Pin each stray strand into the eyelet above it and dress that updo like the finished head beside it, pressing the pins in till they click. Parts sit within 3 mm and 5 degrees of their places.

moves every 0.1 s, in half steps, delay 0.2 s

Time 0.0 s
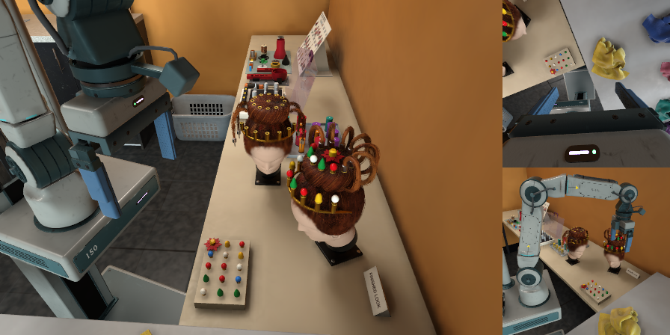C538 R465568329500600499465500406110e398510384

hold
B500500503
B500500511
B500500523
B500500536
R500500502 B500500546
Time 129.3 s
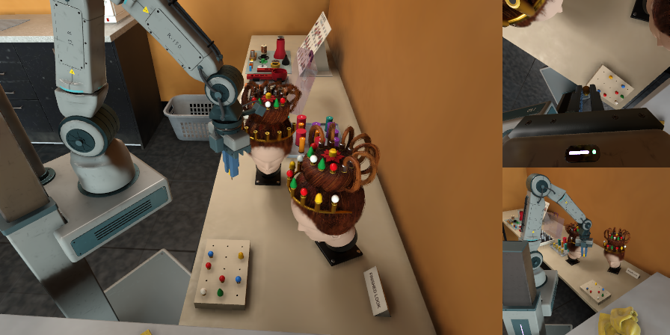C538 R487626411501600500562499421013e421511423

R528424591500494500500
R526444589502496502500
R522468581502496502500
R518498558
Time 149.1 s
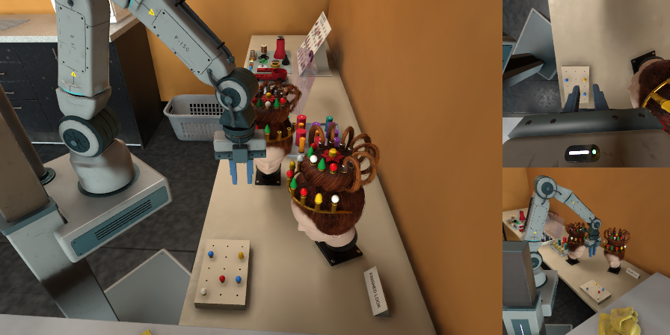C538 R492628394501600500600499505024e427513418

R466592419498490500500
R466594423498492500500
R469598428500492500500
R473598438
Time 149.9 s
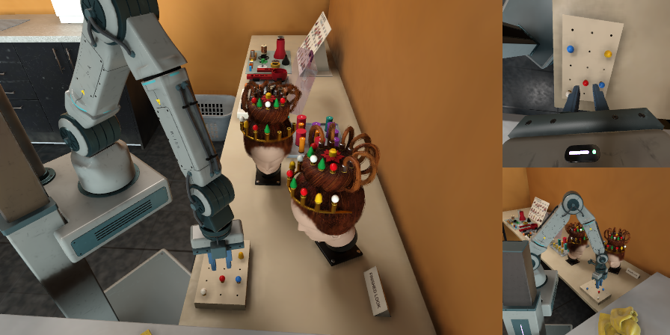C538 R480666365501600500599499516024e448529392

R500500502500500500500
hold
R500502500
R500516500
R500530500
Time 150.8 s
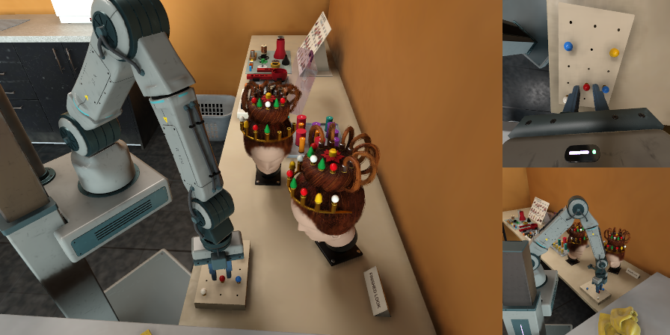C538 R480675364501600500599499517024e454537386

R498500500
R498500500500500500476
R500500500
hold
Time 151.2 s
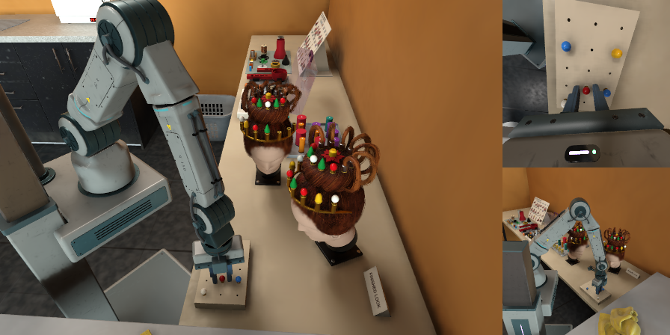C538 R480677364501600500599499517024e454537386

hold
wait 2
R500476500
R500450502
R505424515500498500500
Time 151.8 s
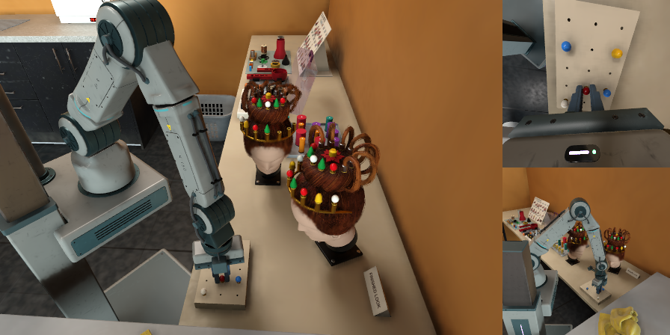C538 R480677364501600500599499517013e454537386

R511408531
R523398549
R527398564500496500500
R533400575500494502500
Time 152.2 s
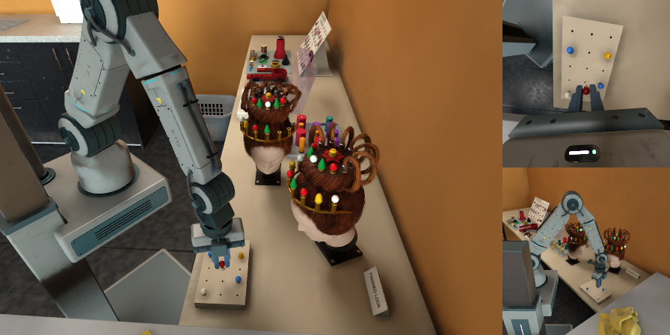C538 R482659368501600499598499517013e444524398

R536404581502494502500
R541408582502494500500
R543412584500494500500
R544416588500492500500
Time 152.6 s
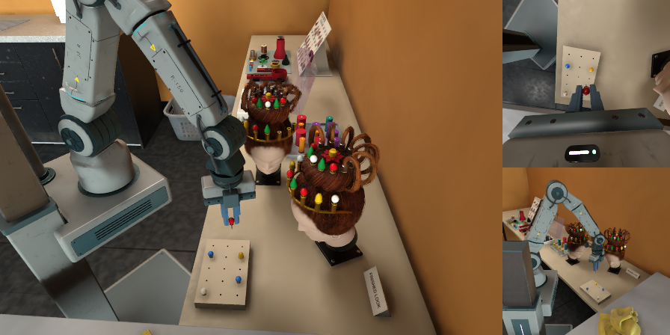C538 R488640383500600500598500521013e435517409

R546418589500492500500
R550422591502494500500
R553426594502494500500
R555432596500494500500
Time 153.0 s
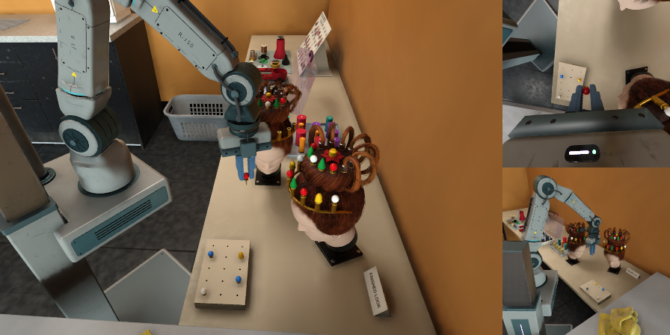C538 R497622401501600499597499526013e427513418

R557440598500494500500
R559454593
R555472584502498500500
R541498560502498500500
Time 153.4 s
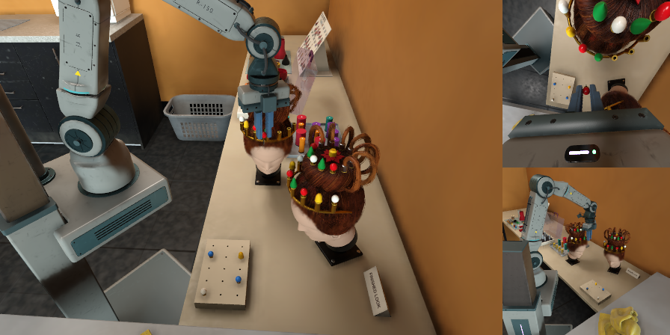C538 R508607422501600499595499530013e428513423

R524516534500498500500
R511516514
hold
hold
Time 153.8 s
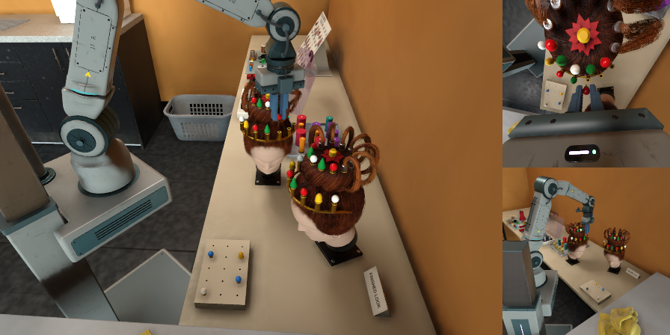C538 R517605435501600500595500531013e435516426

hold
hold
hold
R500508500
R502518500
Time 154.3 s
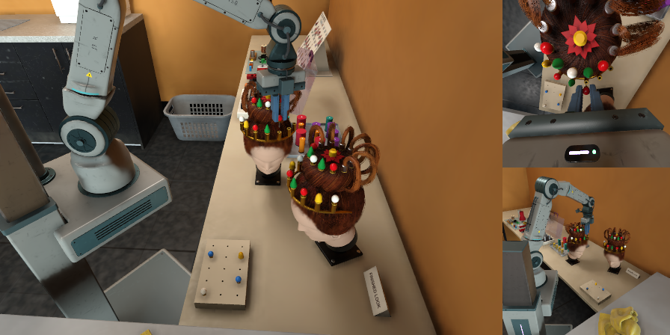C538 R517606436501600500595499531013e436516426

R502528500
R500532500
R500534500
R500532500
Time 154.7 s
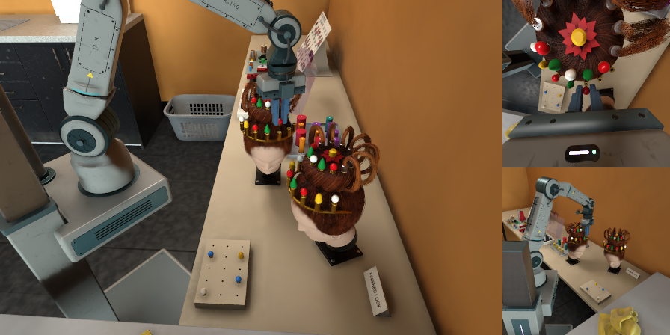C538 R518610436501600500595499531013e438517426

R500520500
R500514500
hold
hold
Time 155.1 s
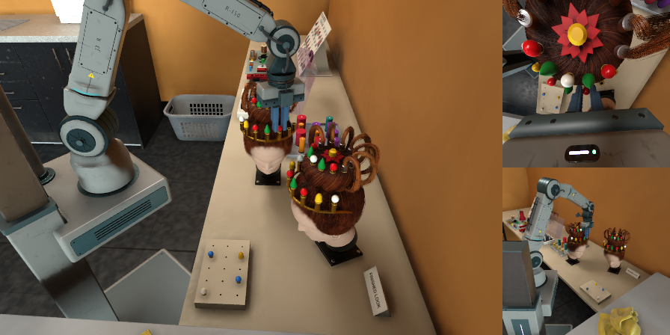C538 R518613436501600500595499531013e439518426

R500506500
R500500500500500502510
R500498500500500502508
R500498500500500500500
hold
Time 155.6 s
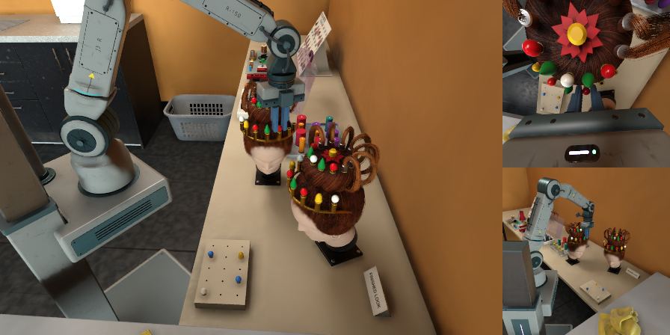C538 R518613436500600500595500531023e439518426

hold
hold
R500478500
R498458500
R493450493
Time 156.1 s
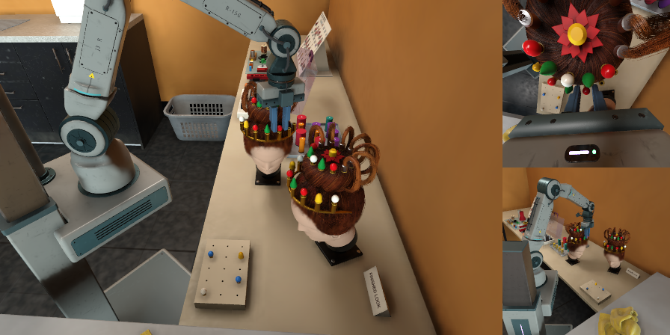C538 R518613436501600500595499531021e439518426

R485460482
R473482460500498500500
R457508440500496500503
R448538424500494500500
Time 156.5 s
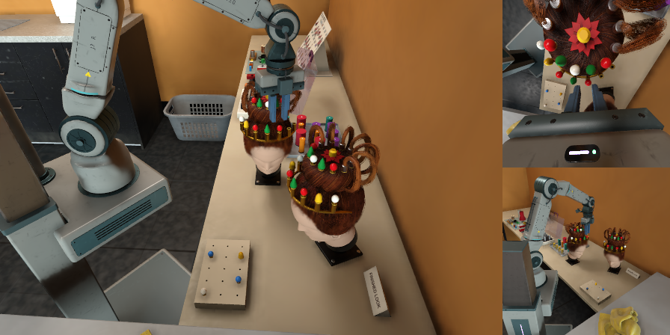C538 R515604433501600500595499532021e432515425

R447558418500492500500
R451574417500490500500
R456580422500488500500
R461586426500486500500
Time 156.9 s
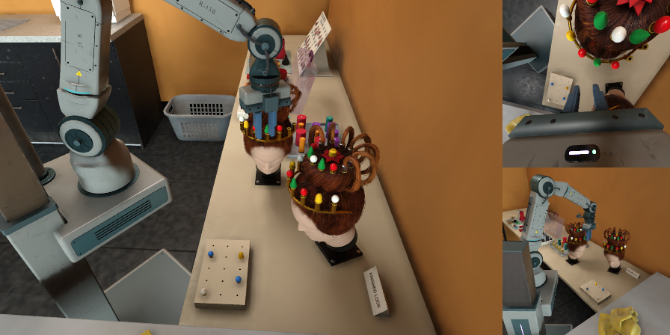C538 R506611419501600500593499536024e428513422

R465590427498486500500
R470594430498486500500
R474596433500486500500
R477598437500488500500
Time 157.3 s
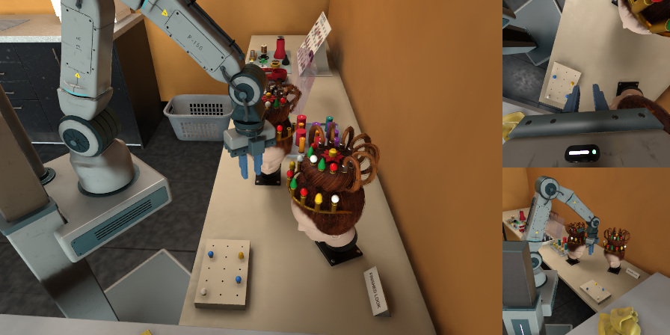C538 R498629403501600500590499544024e432515417

R480602441500490500500
R483602448500492500500
R486598454500494500500
R491580469
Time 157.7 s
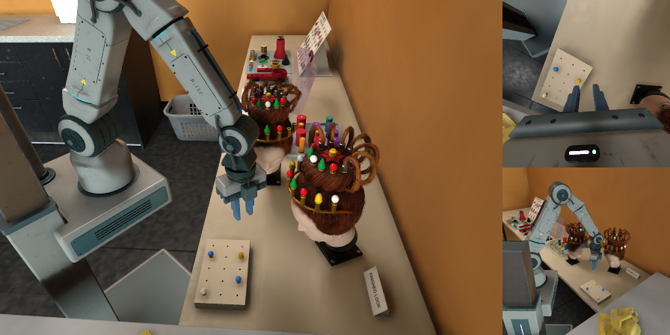C538 R493651389501600500585499553024e444522407

R495556485498498500500
R499528494
hold
R500500500500500498500
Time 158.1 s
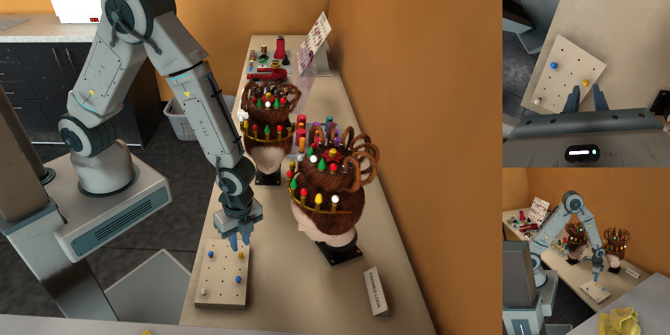C538 R491668382500600500583500555024e454532398

hold
hold
R502514500
R502532498
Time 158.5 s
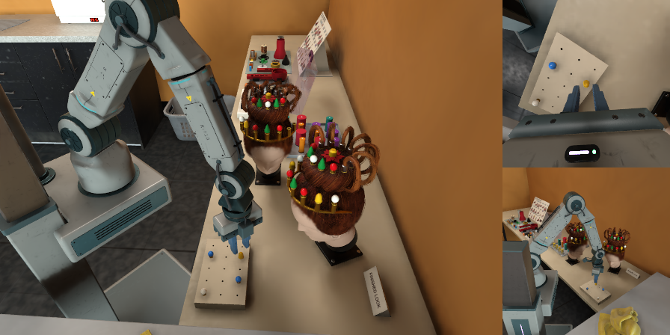C538 R491669382501600500583499555024e455532398

R502538498
R502534500
R500520500
hold
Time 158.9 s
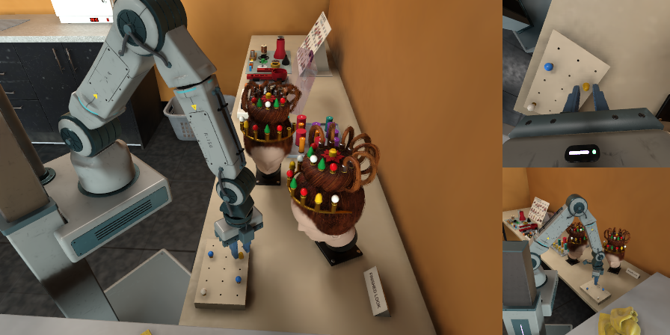C538 R491675381501600500583500556024e459536396

hold
R498500500500500500476
hold
R500500500
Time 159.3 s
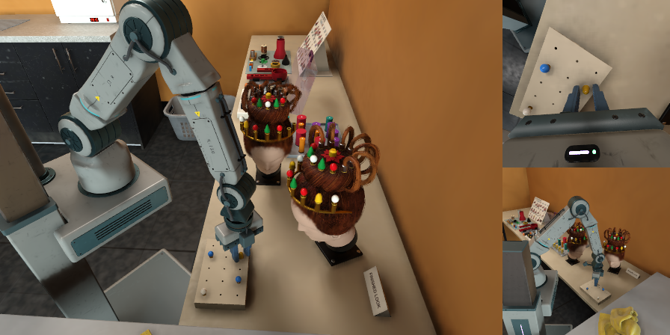C538 R491677381501600500583499555024e460538395

hold
hold
hold
R500476500
R500450502
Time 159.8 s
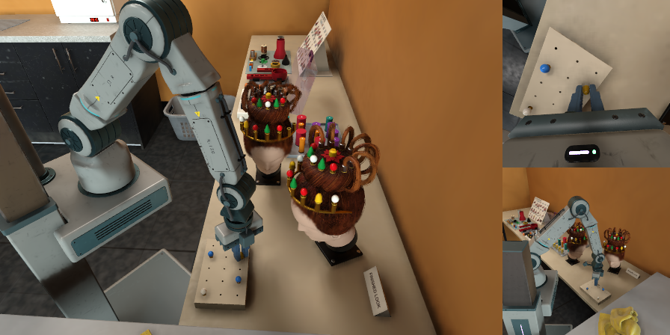C538 R491677381501600500583499556014e460538395

R504420511
R508400523
R512388536500498502500
R516386546500496502500
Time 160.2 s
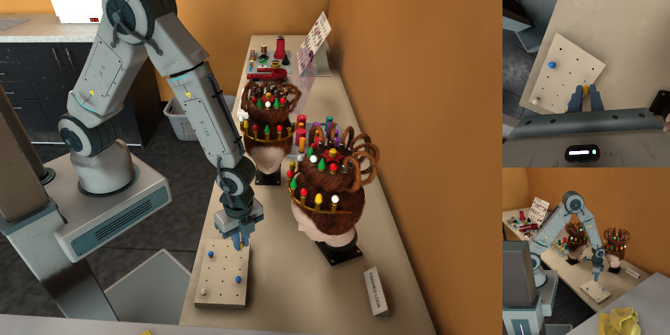C538 R492665383501600500583499555013e454531398

R523388553500496500500
R526390558500496500500
R529392562500494500500
R532396566500494502500
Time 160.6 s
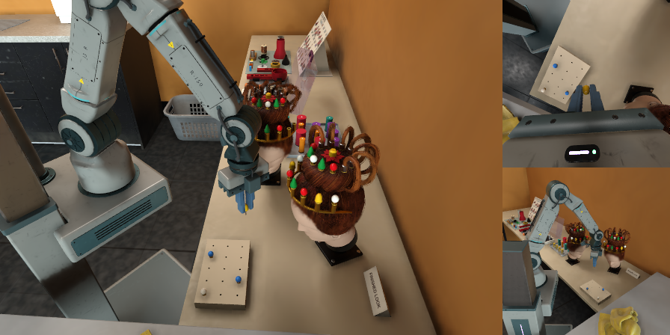C538 R496640393501600499582500557013e439519409

R536402569502494502500
R541406572502494500500
R546410577500496500500
R549418585500496500500
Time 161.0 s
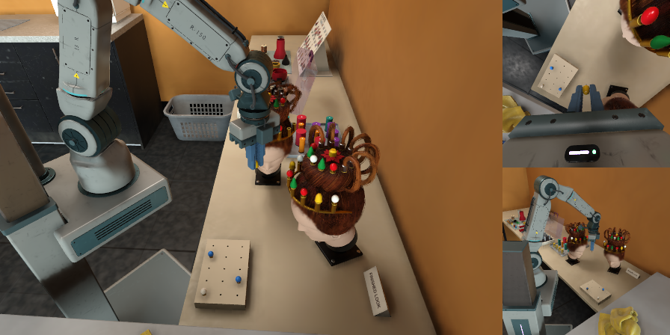C538 R503618407500600500579500561013e429514417

R558434589500496500500
R562450591500496500500
R561480585
R555508574502498500500
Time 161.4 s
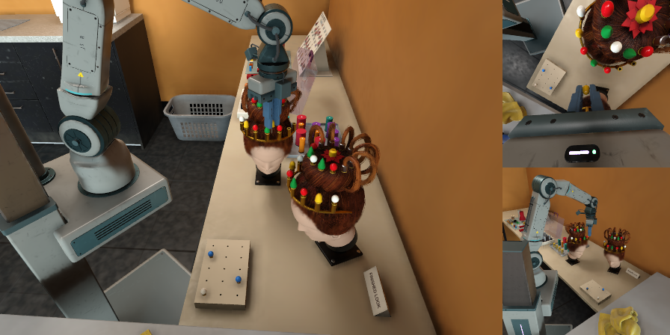C538 R515600428500600499577500564013e432515423

R539530550502498500500
R523538526
R510526510
R503510504
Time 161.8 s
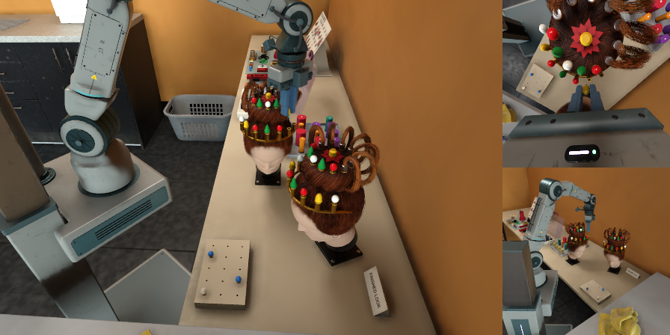C538 R524604439500600500576500564013e441519425

hold
R500500498
hold
hold
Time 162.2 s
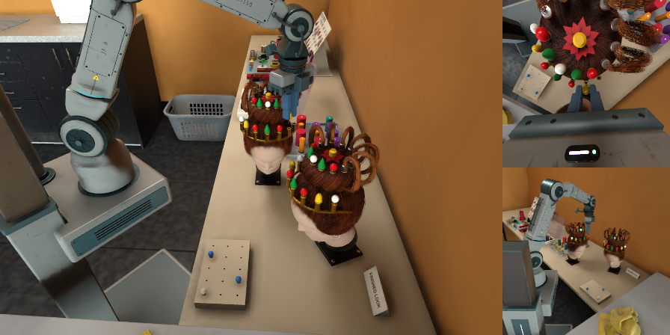C538 R524606440501600500576500565013e443520425

R500508498
R500516498
R500528498
R500534500
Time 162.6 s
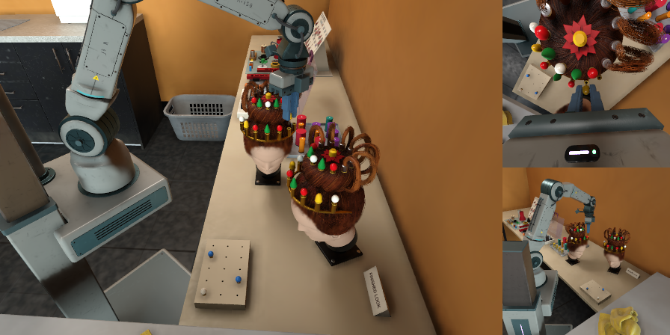C538 R524607440501600500576500564013e443520425

R500534500
R500530500
R500522500
hold
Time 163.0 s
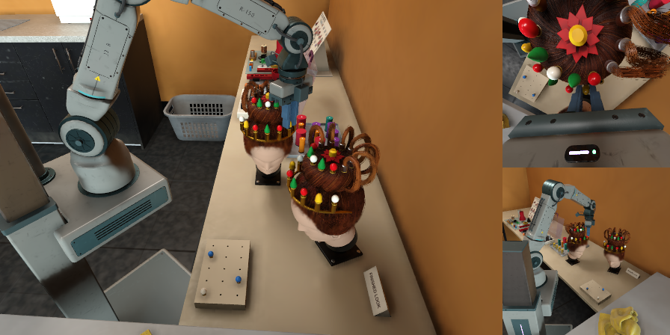C538 R525613440501600500576499564013e445521425

hold
R500508500
R500500500500500500510
R500500500500500500508
R500498500
hold
